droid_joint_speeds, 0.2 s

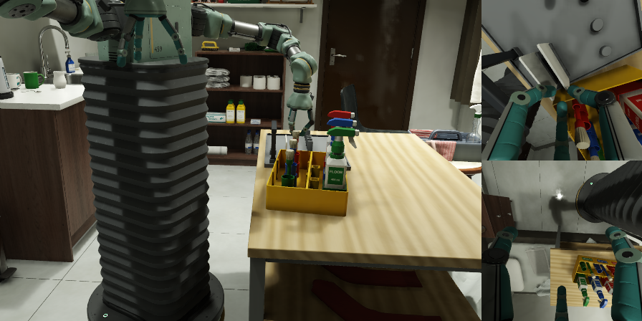R joints 111 71 -82 125 -120 139 96, 339 -344 438, 0 0 -100, 0 100 0, 142, tips 0 -82 147, 71 41 147, -71 41 147. L joints 75 59 -97 105 -126 87 49, 434 327 131, -5 -2 -100, 89 44 -5, 22, tips 0 20 147, 16 -10 147, -17 -9 146. Torso joints 494. Base. Camera 1038 -1097 525, -48 82 -31, 86 51 1

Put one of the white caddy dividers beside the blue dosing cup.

[0.00, 0.00, 0.00, 0.00, 0.00, 0.00, 0.00, 0.00, 0.000, 0.000, 0.000, 0.000, 0.000, 0.000, 0.000, 0.000, 0.000, -0.18, -0.08, 0.00, -0.14, -0.04, -0.17, 0.04, 0.84, 0.000, 0.000, 0.000, 0.000, 0.000, 0.000, 0.000, 0.000, 0.000, 0.000, 0.000, 0.000, 0.00]
